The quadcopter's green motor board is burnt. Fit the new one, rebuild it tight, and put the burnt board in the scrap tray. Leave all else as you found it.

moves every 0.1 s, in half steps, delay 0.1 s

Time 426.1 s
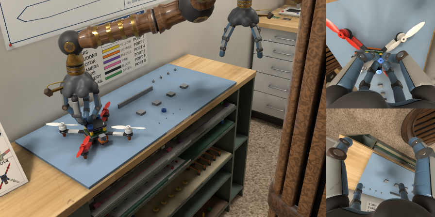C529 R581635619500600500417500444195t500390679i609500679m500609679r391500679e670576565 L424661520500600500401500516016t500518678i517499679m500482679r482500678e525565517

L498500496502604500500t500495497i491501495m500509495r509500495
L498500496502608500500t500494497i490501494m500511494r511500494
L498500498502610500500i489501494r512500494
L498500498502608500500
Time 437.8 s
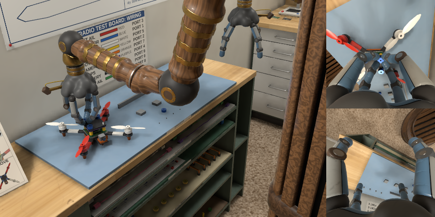C529 R581635619500600500417500444195t500390679i609500679m500609679r391500679e670576565 L424661521500600500405500530015t500517679i517500679m500483678r483500679e508603460

L500498496502506500500t500501500i502500500m501498500
Lt500501499i502500499m501498499r498499499
Lt500502499i503500499m501497499r498499499
Lt500505499i505500500m500495500r495499499
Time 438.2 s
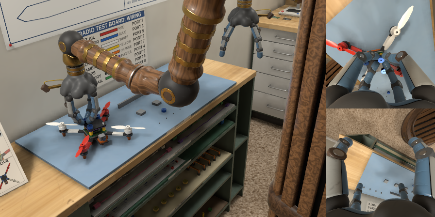C529 R581635619500600500417500444195t500390679i609500679m500609679r391500679e670576565 L424661520500600500408500540019t500520680i519500679m500482678r480501680e508603459

hold
L500498498500490500500t500503500m500497501r497500500e501494514
L500498498500454500500e502494518
L500498500500420500500t500499500
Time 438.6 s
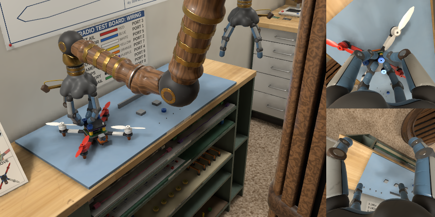C529 R581635619500600500417500444195t500390679i609500679m500609679r391500679e670576565 L424661520500600500407500537028t500524679i523500679m500477678r476500679e508603460

L498500498500406500500
L500500498500404498500
L500500498500404498500
L500498498500404500500
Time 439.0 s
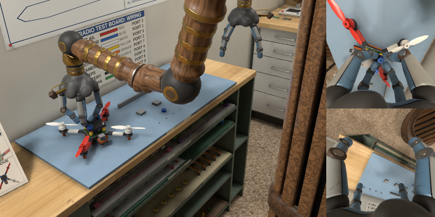C529 R581635619500600500417500444195t500390679i609500679m500609679r391500679e670576565 L424661521501600501407501464027t500524679i523500679m500477679r476500679e510602463

L500498498500404500500e508494523
L500498498500412500500t500497500i496500500m500503500r503500500
L500498498498446500500t500496500i495500500m500504500r505500500
L498500496498478500500t500496500i494500500m500505500
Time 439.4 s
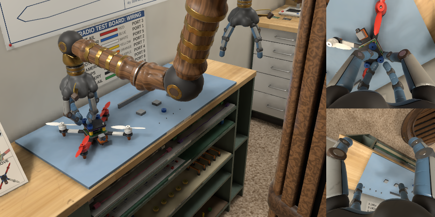C529 R581635619500600500417500444195t500390679i609500679m500609679r391500679e670576565 L424661521500600501450500414025t500522679i522500679m500478679r477500679e512602465

L500500496t500495500i494500499m500505500r505500500
Lt500496500i494500499m500505500r505500500
Lt500495500i499500499m500500499r505500500
Lt500498498i495500497m500505497r504500497
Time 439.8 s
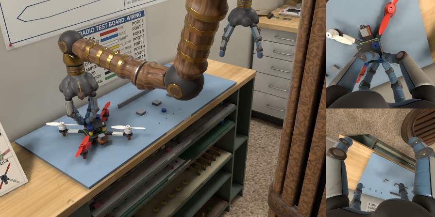C529 R581635619500600500417500444195t500390679i609500679m500609679r391500679e670576565 L424661521500600500454500411017t500518679i518500680m500481680r481500679e512602466

Lt500496497i491500495m500509495r508500495
L500500498t500494496i488500494m500512494r511500493
Lt500496497i491500495m500509495r508500495
Li491500496
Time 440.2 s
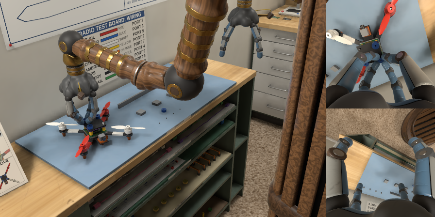C529 R581635619500600500417500444195t500390679i609500679m500609679r391500679e670576565 L424661521500600500454500411015t500517678i517500679m500482679r482500679e512602466

L500498498502526500500t500495498r508499496
L498498498502564500500t500495498m501509496r509499496
L498498496500590500500t500494497i490500495r510498495
L498500498500596500500t500494496i489501494m502511495r511498494
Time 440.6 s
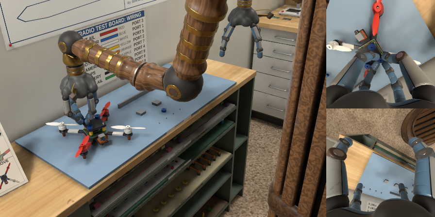C529 R581635619500600500417500444195t500390679i609500679m500609679r391500679e670576565 L424661521500600500422500437016t500517678i517499679m499482679r482501679e510602464

L498500498500596500500t500493496i488502493m502512493r512498493
L500500498502596500500e492500497
L500500498502596500500r512498494
L500498498502598500500t500494497i489502494m503511494r511498494
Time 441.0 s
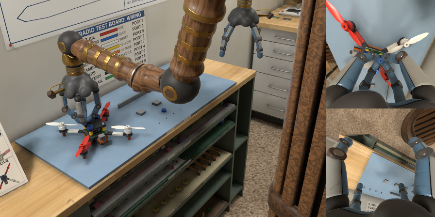C529 R581635619500600500417500444195t500390679i609500679m500609679r391500679e670576565 L423661521501600500400501496015t500517678i516499679m499482678r482501678e509602462

L498498498500574500500t500497499i495501498m502505498r505498498
L500498496500538500500t500500499i500501500m501500500r500499500
L500496496t500501500i501501500m501499500r499498500
Lt500501499i502502499m501499499r499498499
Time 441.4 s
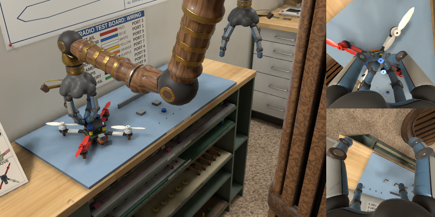C529 R581635619500600500417500444195t500390679i609500679m500609679r391500679e670576565 L423661521501600500408501540019t500519678i518498679m498481679r480503679e508603461

L500498498t500501499i502501499m501498499r499498499
Lt500503500i503501500m501497500r498499499
Lt500506500i506501500m501495500r495499499
Lt500505501r495499501
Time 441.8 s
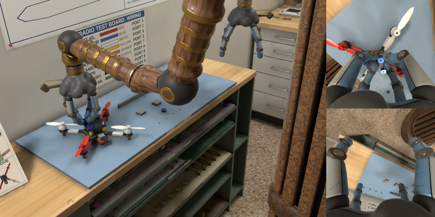C529 R581635619500600500417500444195t500390679i609500679m500609679r391500679e670576565 L423661521501600500408501540023t500521678i520499678m499479678r478501678e508603461

Lr497499501
L500498498i502500501m501499501
L500494498
L500486498
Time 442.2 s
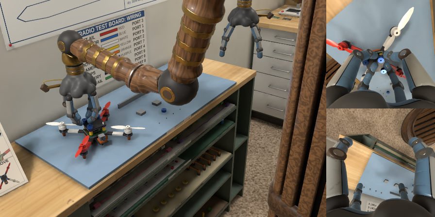C529 R581635619500600500417500444195t500390679i609500679m500609679r391500679e670576565 L423661521501600500408501539031t500525679i525500679m500475679r474500679e508603461

L500480496
L508476501500498500500
L521474510500494500500
L536482521500482500500
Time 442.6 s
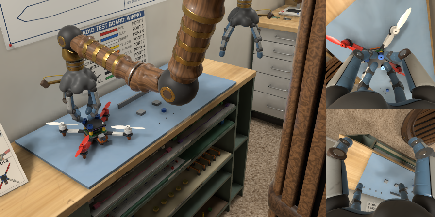C529 R581635619500600500417500444195t500390679i609500679m500609679r391500679e670576565 L425656521500600500408500538031t500525679i525500679m500475679r475500679e508603461

L552494529500466500500
L561500534500448500500
L565502536500432498500
L561504536500422498500e527502511
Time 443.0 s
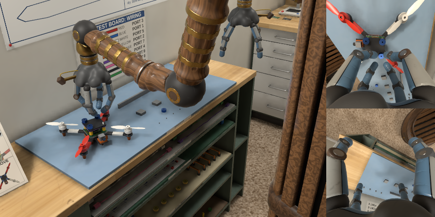C529 R581635619500600500417500444195t500390679i609500679m500609679r391500679e670576565 L436655528500600500400500508031t500525679i525500679m500475679r475500679e512604460

L555506533500418500500e527500513
L553506531500418498500
L552506527500418498500
L550506527500420498500
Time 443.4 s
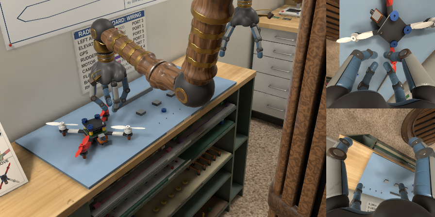C529 R581635619500600500417500444195t500390679i609500679m500609679r391500679e670576565 L449656536500600500414500448031t500525679i525500679m500475679r475500679e518604460

L550508529500420498500
L550510527500420498500
L550510527500420500500
L552510529500418500500
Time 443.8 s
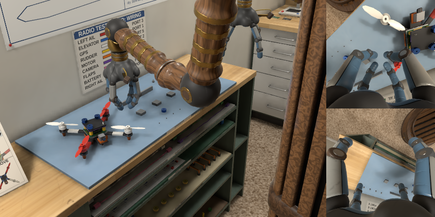C529 R581635619500600500417500444195t500390679i609500679m500609679r391500679e670576565 L460659543500600500459500409031t500525679i525500679m500475679r475500679e522605461

L552510529500416498500
L552510529502416498500e525496516
L552510529502416500500
L554510529500416500500
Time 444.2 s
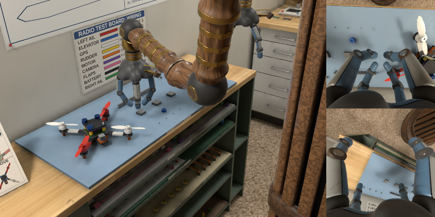C529 R581635619500600500417500444195t500390679i609500679m500609679r391500679e670576565 L471661550500600500522500402031t500525679i525500679m500475679r475500679e527605462

L552510529500416498500
L553510531500416498500
L553510531500420500500
L554510529500424500500
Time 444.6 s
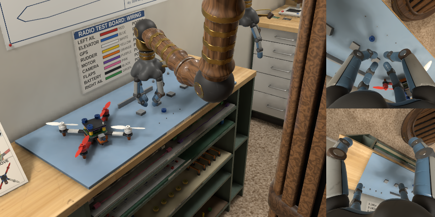C529 R581635619500600500417500444195t500390679i609500679m500609679r391500679e670576565 L483664557500600500576500435031t500525679i525500679m500475679r475500679e532604465

L550508527502436498500
L540506520502450498500e524492518
L527504513500468500500
L517502508500486500500
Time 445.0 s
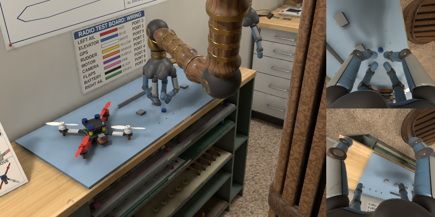C529 R581635619500600500417500444195t500390679i609500679m500609679r391500679e670576565 L494666563500600500597500476031t500525679i525500679m500475679r475500679e538602468

L508500503500494500500
hold
hold
hold
hold
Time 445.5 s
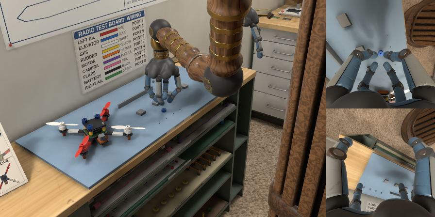C529 R581635619500600500417500444195t500390679i609500679m500609679r391500679e670576565 L495666563500600500598500478031t500525679i525500679m500475679r475500679e539602469

L500504498
L500512498
L500522498
L500530496
L500536496
